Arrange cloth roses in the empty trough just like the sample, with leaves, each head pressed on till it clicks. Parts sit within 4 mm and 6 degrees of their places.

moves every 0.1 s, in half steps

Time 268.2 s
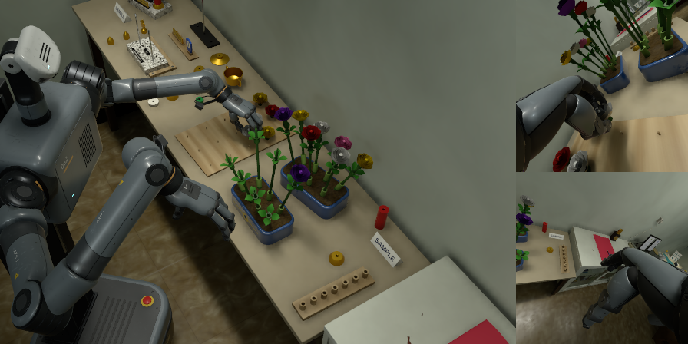C549 R472767449500600500598500480096t517487622i529606623m506607625r482607621e399762393 L495865618530594483417534544032t516474622i526426625m506426624r487459557e376825618

L509398469491520495500r500499499
L508400461489522495500
L507400455489522495500
L506402449489520495500
L504404447489520495500
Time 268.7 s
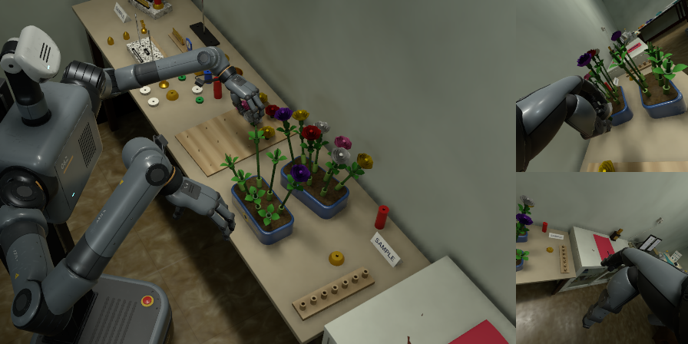C549 R472767449500600500598500480096t517487622i529606623m506607625r482607621e399762393 L497838606530591470428542556031t516474623i526426625m506426625r486458556e381821623

L504406445489522495500
L506408443489522495500
L509410441489520495500
L511414438489520495500
L509422441489520495500
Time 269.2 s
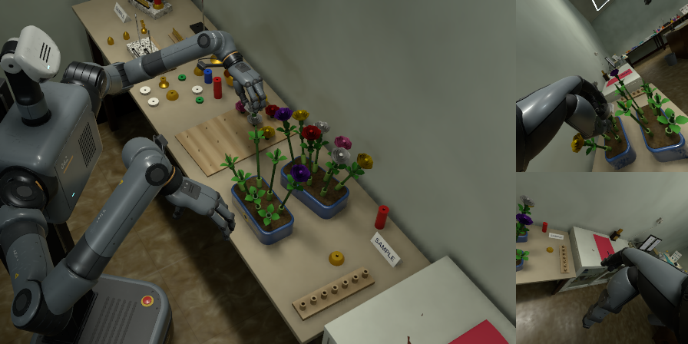C549 R472767449500600500598500480096t517487622i529606623m506607625r482607621e399762393 L498813590526586456442550564031t516474623i526426625m506426625r486458556e392817625

L508438447491516495500
L506470463494510497500
L504498479
L501508492498502500500
hold
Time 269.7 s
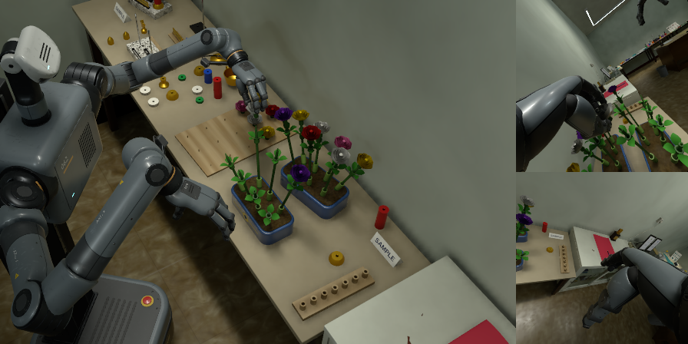C549 R472767449500600500598500480096t517487622i529606623m506607625r482607621e399762393 L499806581524583450449554567031t516474623i526426625m506426625r486458556e398817625

hold
hold
L502510496
L501522492
L501526492500500502500e494502499
